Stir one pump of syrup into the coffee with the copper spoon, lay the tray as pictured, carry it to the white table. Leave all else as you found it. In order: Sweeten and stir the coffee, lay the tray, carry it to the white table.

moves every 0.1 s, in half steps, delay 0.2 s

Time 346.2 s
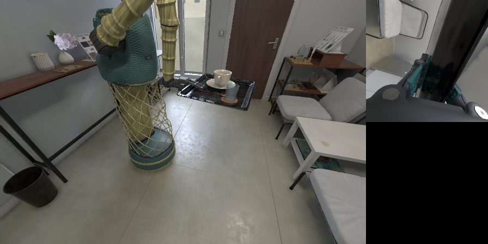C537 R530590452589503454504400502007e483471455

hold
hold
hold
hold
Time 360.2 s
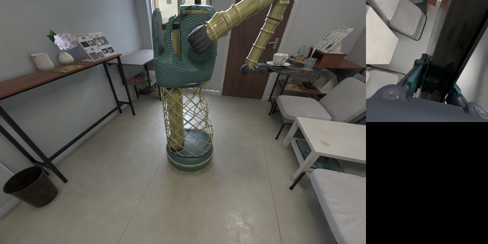C537 R681591538599502514502400505007e642472513

hold
hold
hold
hold
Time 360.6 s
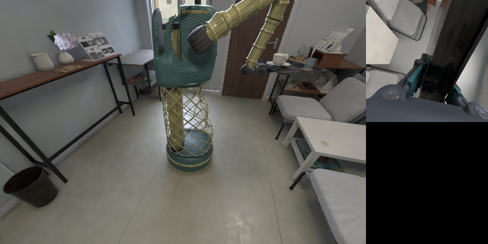C537 R681591538599502514502400505007e642472513

hold
hold
hold
hold
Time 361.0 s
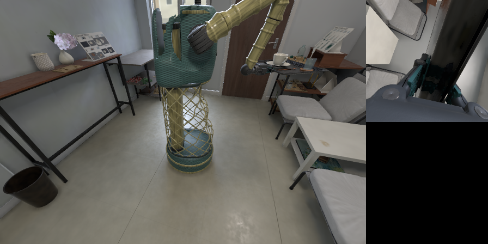C537 R681591538599502514502400505007e642472513

hold
B501500500
B505500500
B512500500
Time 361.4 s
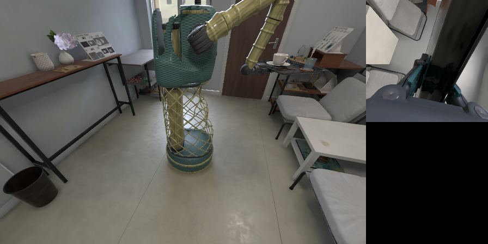C537 R681591538599502514502400505007e643472513

B521500500
B529500500
B537500500
B545500500
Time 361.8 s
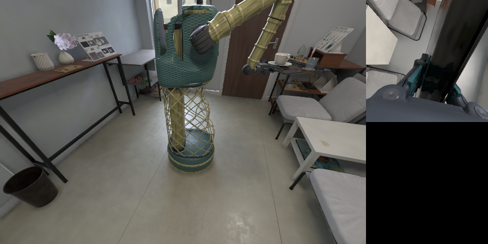C537 R687590538599502514501400505007e651472513

B551500501
B556500501
B561500500
B564500500
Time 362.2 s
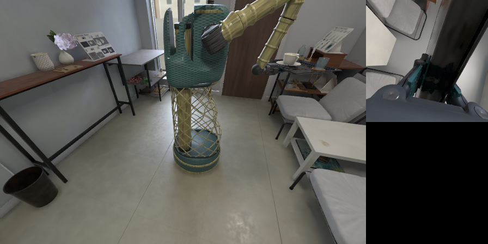C537 R707591537599502514501400505007e672472512

B565500501
B565500501
B565500500
B563500500
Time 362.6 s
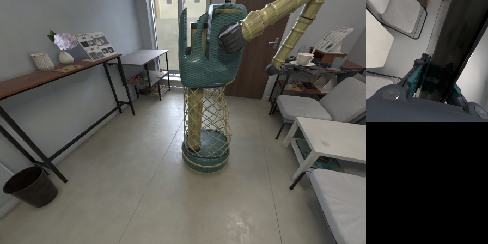C537 R739591535599502514502400505007e700472510

B560500501
B555500501
B548500500
B543500500
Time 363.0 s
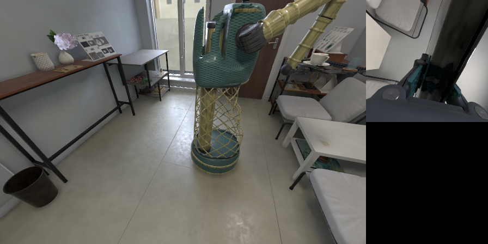C537 R762591534599503514502400505007e726472509

B536500500
B527500500
B518500500
B509500500
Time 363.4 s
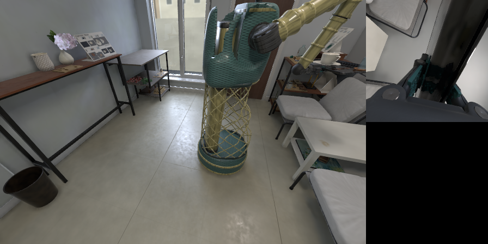C537 R779591533599502514502400505007e742472508

hold
hold
hold
hold
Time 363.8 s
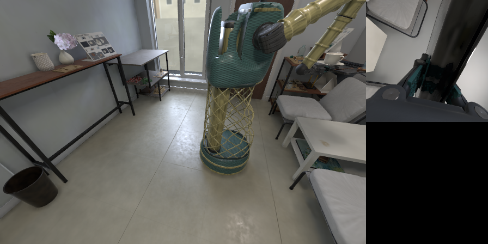C537 R782591533599502515501400505007e744472508

R498492500
hold
hold
hold
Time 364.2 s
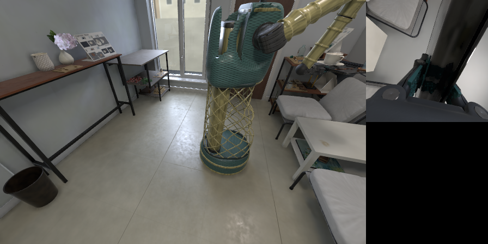C537 R782591533599502515501400505007e744472507

hold
R500490502
hold
hold
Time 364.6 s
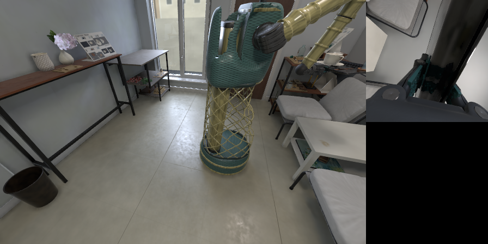C537 R782591533599502515502400505007e744472507

hold
hold
hold
hold
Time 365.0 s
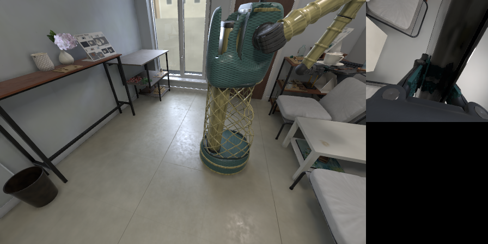C537 R782591533599502515502400505007e744472508

hold
hold
hold
hold
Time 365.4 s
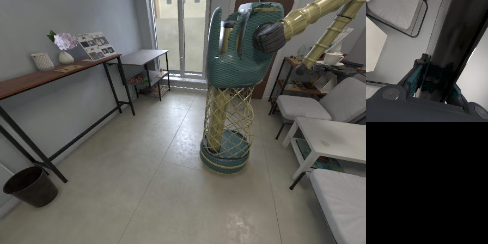C537 R782591533599502515502400505007e744472508

hold
hold
R500502500
R498516498509504485500
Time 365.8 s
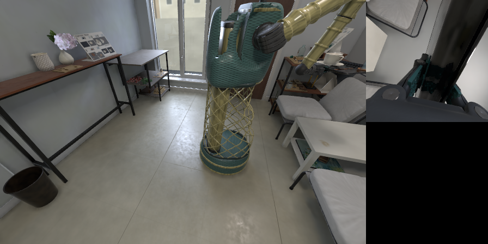C537 R782591533599502515502400505007e744472508

R499530496508506487500
R501536494506506489500e521544506
R499546494507506487500e524556511
R497554493507508483500e535576507
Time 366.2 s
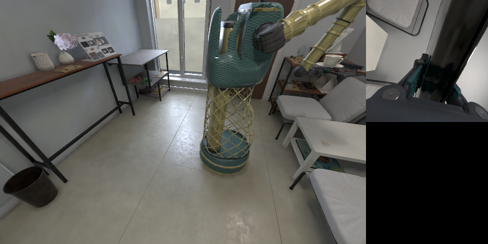C537 R782597532599502511502400504007e747480508

R499566494509510483500e544592506
R500578492508510487500e542596504
R498580491507512487500e536598501
R498578491507510485500e531600500
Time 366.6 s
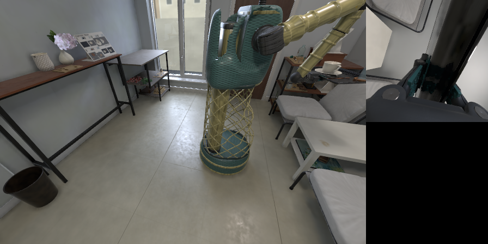C537 R782612530600503503502400502007e753498509

R498580491507508485500e524598500
R498578491505510485500e520596500
R498580491505512483500e519600497
R498578489507510485500e513594496
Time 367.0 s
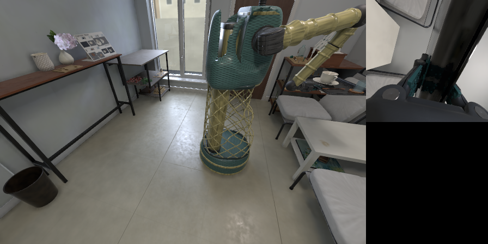C537 R782631528600503494503400501007e758519508

R498578489507508485500e509592498
R498578491503510484500e504592499
R500576492503512482500
R499576494503508482500
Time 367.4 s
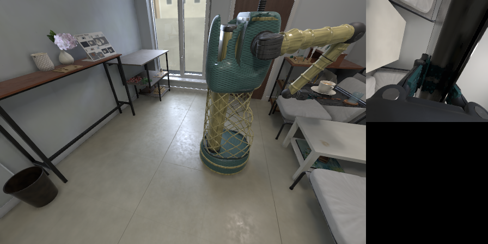C537 R782650526599504484504400499007e759539507

R500578492503506484500e487586502
R497580493503506486500e479582502
R499580494503506484500e471584501
R497586493503506484500e467590500
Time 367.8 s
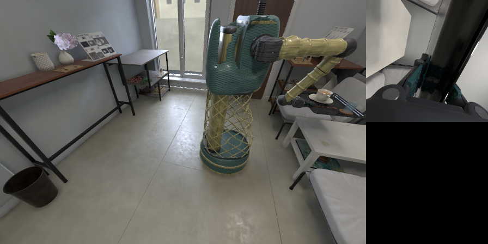C537 R783668524597504476504400498008e759557506

R499584496503504486500e463584501
R499582496503504484500e461586501
R498580498e461584503
R498580498501502484500e460584505
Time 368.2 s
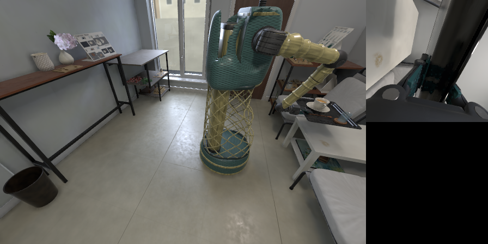C537 R783688523596505472504400496008e753575506

R500580498e460582505
R504572499e458578504
R502562500e458572504
R502552500e460562507
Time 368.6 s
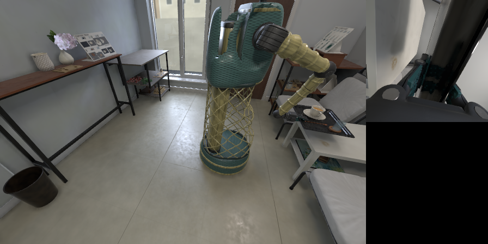C537 R784707522595505470504400496007e746591507

R500544500e462554505
R502534502e465546504
R502522502e469536502
R502512502e475526503
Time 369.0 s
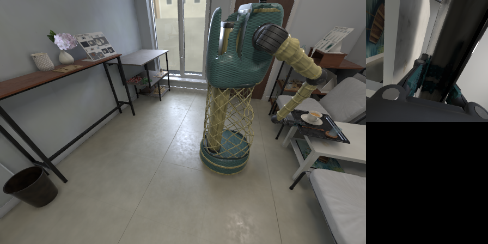C537 R784719521595505470504400496007e740602508

Re481518503
R500496502
R502490500
hold
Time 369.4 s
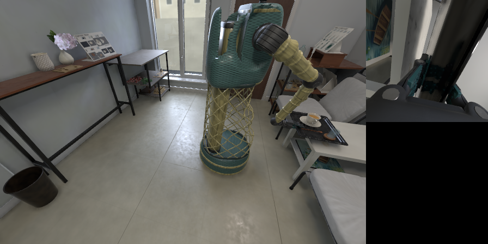C537 R784723522595505471504400496007e738605508

hold
R502490500497500483500
hold
R500490500497500481500
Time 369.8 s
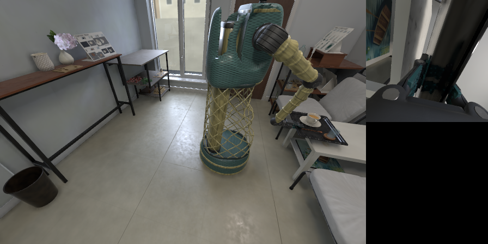C537 R784723522595505471504400496007e738605508

hold
hold
R500492500501500486500
hold
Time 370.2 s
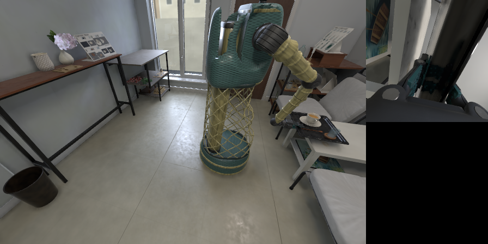C537 R784723522596503471502400498007e738606509

hold
hold
hold
hold
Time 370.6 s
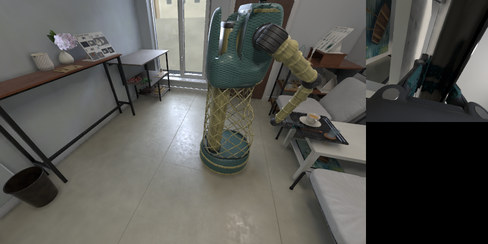C537 R784723522596503471503400498007e738606508

R500490500499500484500
hold
hold
hold
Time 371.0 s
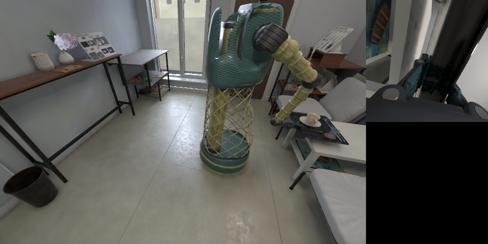C537 R784723522596503471503400499007e738606509

hold
hold
hold
hold
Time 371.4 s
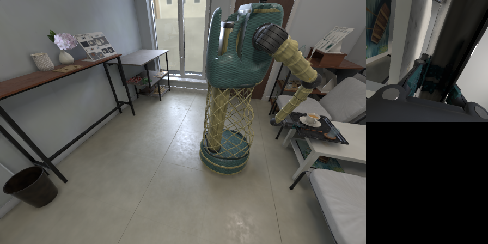C537 R784723522596503471503400499007e738606509

hold
hold
R507500497
R511510496
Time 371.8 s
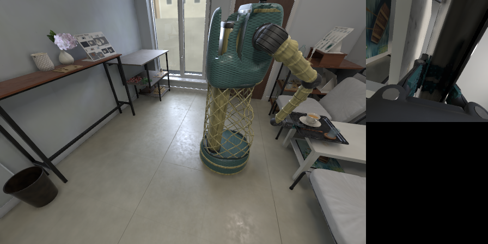C537 R784723522596503471503400499007e738606509

R515518495501500486500
R517522495
R520524493503500486500
R518526493
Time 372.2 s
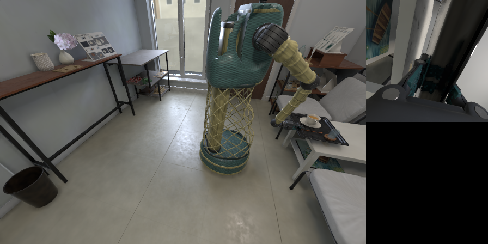C537 R787728521596504471504400499007e735610508

R515522495
R511518498501500484500
R504514499
R502510498
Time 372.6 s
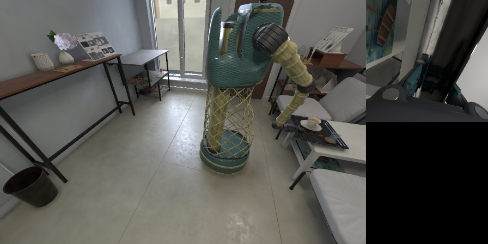C537 R791735520595505471505400498007e730616508

R502508500
R500506500
R498504502
R498502500
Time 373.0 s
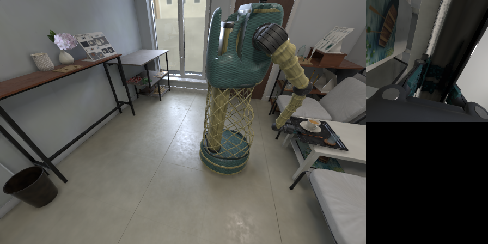C537 R792739520596503471503400499007e725622508

hold
R498496500
hold
hold
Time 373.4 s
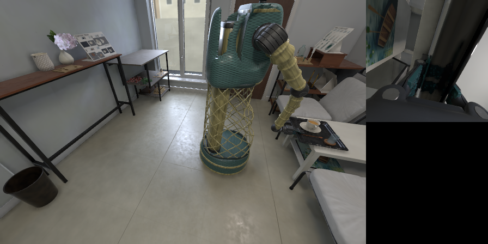C537 R792740520596502471501400499007e724623508

hold
hold
hold
hold
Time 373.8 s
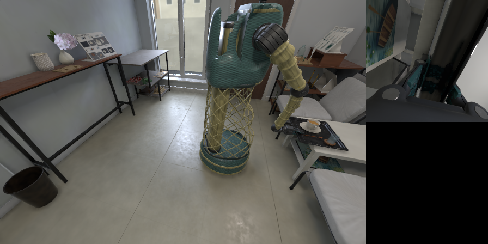C537 R792740519596502471502400499007e724623508

hold
hold
hold
hold
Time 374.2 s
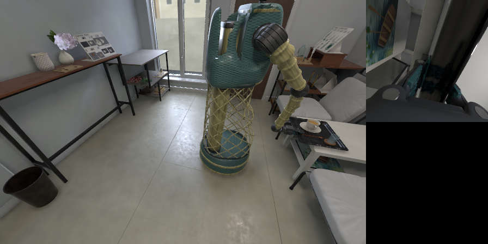C537 R792740519596502471502400499007e724623508

R498502502500500508509
R498504502500500508510
R498502500500500502506
R498502500
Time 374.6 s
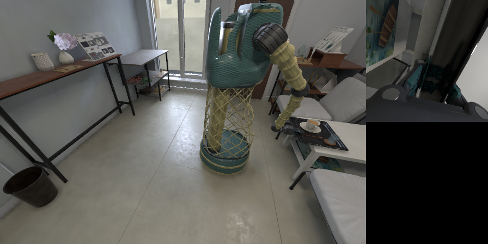C537 R792740520595506471505400499012e726621508

R500500500500500500504
hold
hold
R500498500500500500510
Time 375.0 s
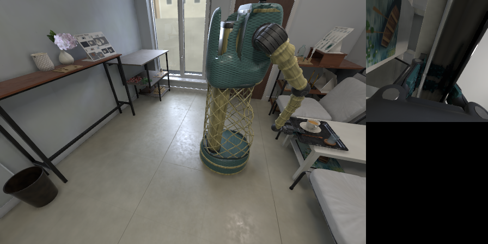C537 R791741520595506471505400499021e725622508

hold
R500498500500500498526
R500496500
R500496500498500498500
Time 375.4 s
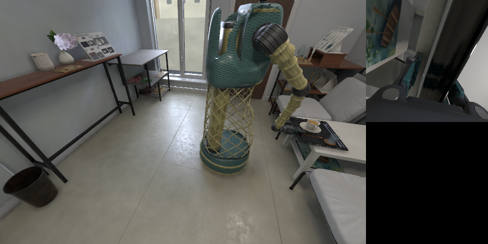C537 R791741520595505471505400499042e725622508

hold
R498498502
R487494504
R474492507
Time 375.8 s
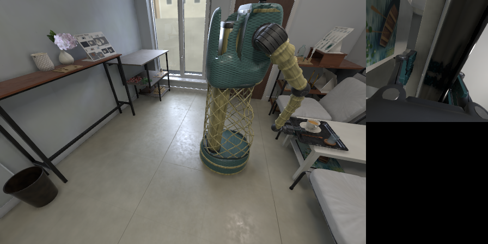C537 R791740520596504471504400499056e725622508

R461492513
R452492516
R446494516
R444498518
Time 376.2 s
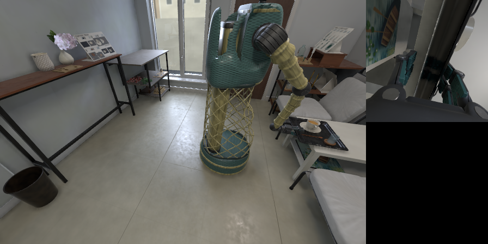C537 R785739522596504471504400499056e727620509

R444500518
R446498516
R461498511
R472500509500500498460
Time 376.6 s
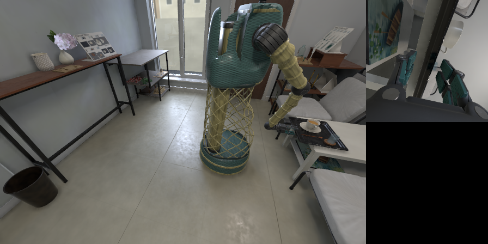C537 R773738525596504471504400499056e726621511

R486498510502500502460
R495496513502500509460
R503494515502502513470
R503494515504502513500
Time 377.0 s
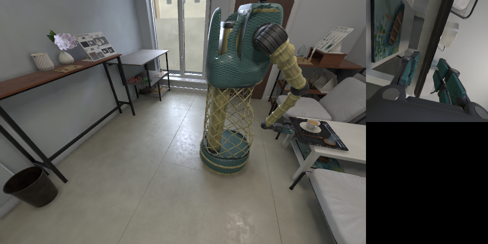C537 R767738528596506471506400498017e726619512

R501494516504500513500
R503494517504500513500
R501494516504500513500e515470505
R501494516506500513500
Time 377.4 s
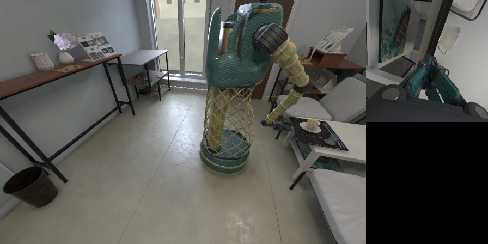C537 R768737531594516471515401496000e731614512

R501494516506500513500
R501494514503500515500
R512492510502500513500
R519496506502500509500
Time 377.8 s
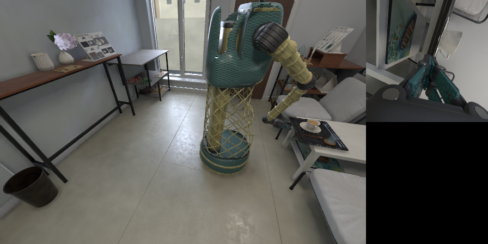C537 R768736535592526471525404492000e735608512

R522498500
R523498494
R526500493
R530500489
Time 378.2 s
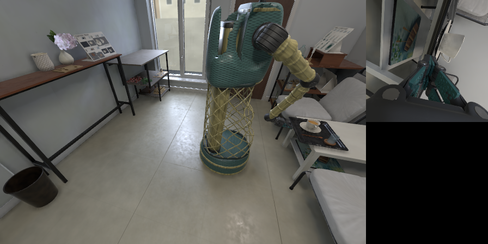C537 R772735535591531472530405491000e737605511

R537500487
R548502484
R550502485
R548502484
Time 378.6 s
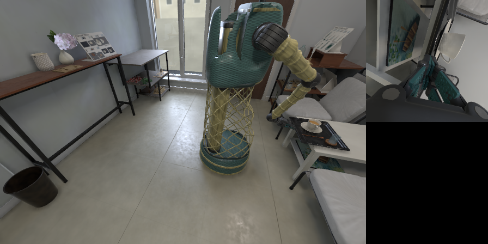C537 R779735533591531472530405491000e738604510

R548502484
R550502483
R550502483
R548502483
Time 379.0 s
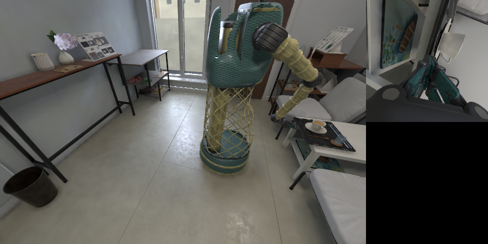C537 R788735531591531472530405491000e739603508

R548502484
R548504483
R548504483
R546504482
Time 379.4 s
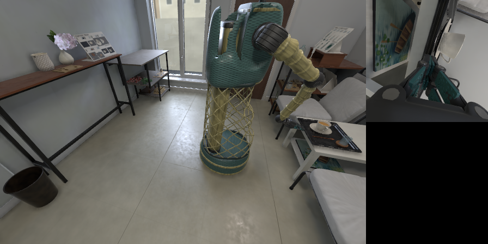C537 R798735528591531472530405491000e739603506

R541504485
R532504490
R520504493
hold
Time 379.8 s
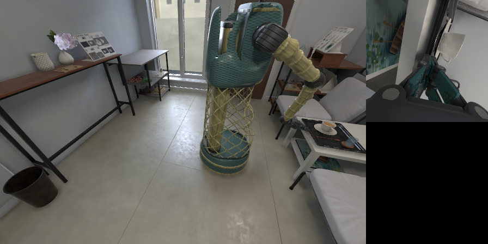C537 R806735525591531472530405491000e739603505

hold
hold
hold
hold
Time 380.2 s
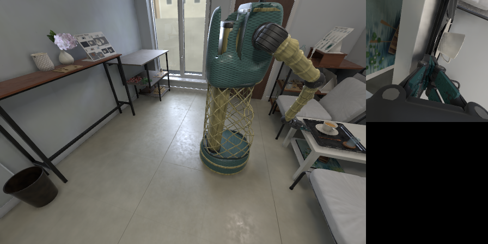C537 R807735525591531472530405491000e739603505

hold
hold
hold
hold
